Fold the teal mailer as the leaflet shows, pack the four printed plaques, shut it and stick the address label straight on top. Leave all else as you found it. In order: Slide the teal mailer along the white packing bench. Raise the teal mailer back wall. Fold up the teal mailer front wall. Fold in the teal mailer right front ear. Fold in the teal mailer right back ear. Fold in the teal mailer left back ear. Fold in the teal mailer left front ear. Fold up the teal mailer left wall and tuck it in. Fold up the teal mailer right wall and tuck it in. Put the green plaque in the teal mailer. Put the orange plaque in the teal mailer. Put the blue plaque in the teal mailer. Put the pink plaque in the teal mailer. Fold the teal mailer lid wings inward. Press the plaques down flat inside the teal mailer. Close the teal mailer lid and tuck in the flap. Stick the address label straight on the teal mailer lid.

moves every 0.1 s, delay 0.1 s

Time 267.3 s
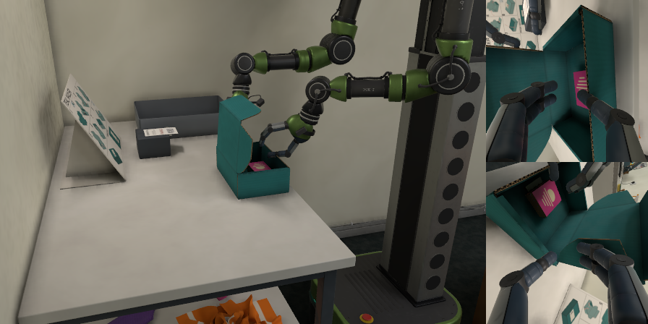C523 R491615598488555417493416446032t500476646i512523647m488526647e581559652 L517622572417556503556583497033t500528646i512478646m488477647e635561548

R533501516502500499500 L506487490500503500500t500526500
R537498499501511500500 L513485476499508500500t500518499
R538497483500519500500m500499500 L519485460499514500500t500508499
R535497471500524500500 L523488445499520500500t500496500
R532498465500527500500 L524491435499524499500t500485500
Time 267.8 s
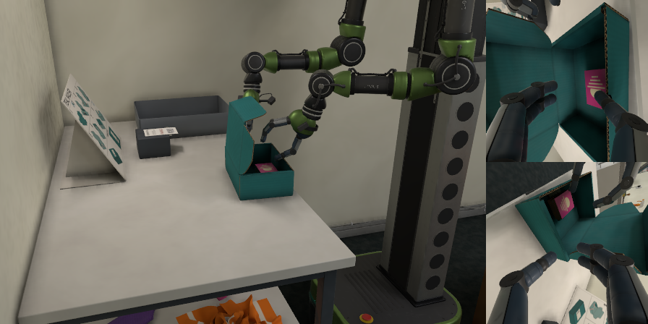C523 R504615600481557420486418445030t500476646i512523647m488523647e599561655 L520616564419557512556582491057t500551647i512478646m488477647e642560549

R527500462499528500500 L521494429499526498500t500481499
R522501460499529501500 L514495427499527498500t500481498
R517501458499529501500 L506494426499528498500t500486498
R514502456499528500500 L500494425498528498500t500492499
R512503457498526500500 L492492426498527498500
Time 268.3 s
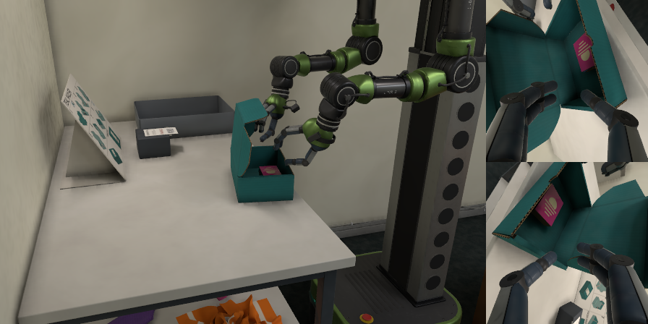C523 R514615583449557435465418455030t500476646i512523647m488523647e606561660 L527614534431559542550581469032t500526646i512478646m488477647e633561550

R511505460498523500500 L483491429497527498500
R508509468499517500500 L470489436497527498500
R505512477500510500500 L458488446497528498500
R503514487 L446489459497527498500
R502515494 L440490470497526498500
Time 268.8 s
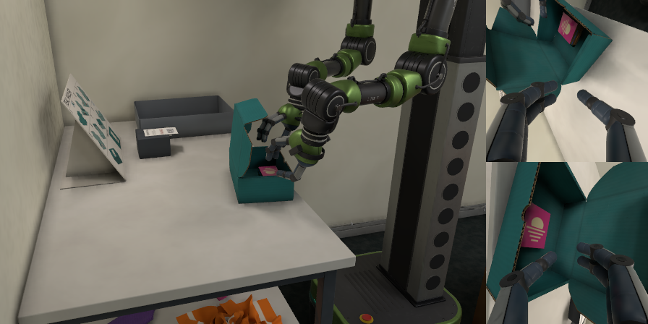C523 R516619568433556451455417467030t500476646i512523647m488523647e601561655 L516610506455562564534579449030t500524645i512478646m488477647e601553528

R503514499499500500500 L447492481497521498500
R504514502 L459493489497516499500
R504516503t500497500 L477497495498509499500
R504518503t500493501 L489498498
Rt500490501
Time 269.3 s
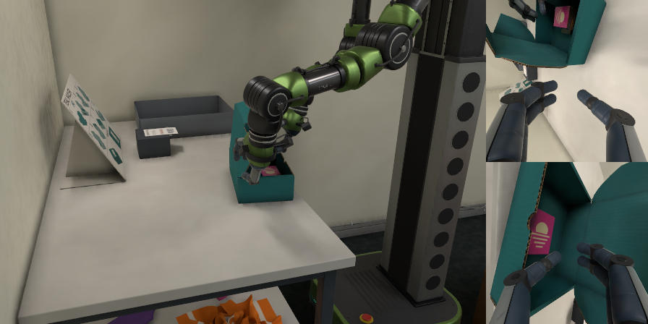C523 R517622568434557451454418466021t500485644i512523647m488523647e600561654 L498607500474564572521577439030t500524645i512478646m488477647e578536515

Rt500486502
R501516502t500484503
Rt500481503
Rt500479503
Rt500478503
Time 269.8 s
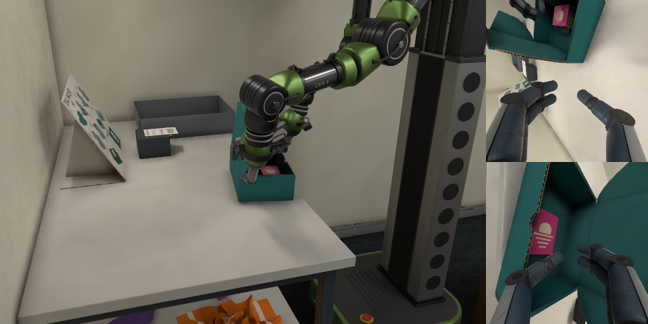C523 R518622568436559452452420465021t500485644i512523647m488523647e599561654 L497607500474565572521576439030t500524645i512478646m488477647e578536515

Rt500478503
Rt500478502
Rt500479502
hold
Rt500483501
